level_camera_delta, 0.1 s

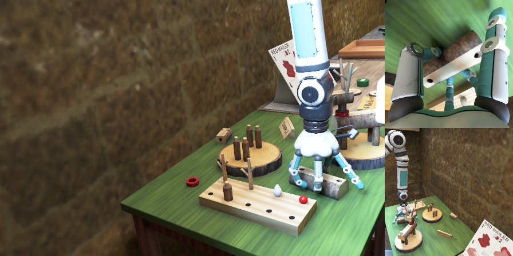R 261 520 837, 0 100 0, -74 0 -67, 56, tips 0 -38 146, 100 -33 140, 18 30 146, -18 30 145, -97 -31 142. Base. Camera 544, -5 36 93, 99 13 0

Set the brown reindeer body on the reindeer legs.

R500495500500500500485t500529486i500500500m491477490r509477490l497499498
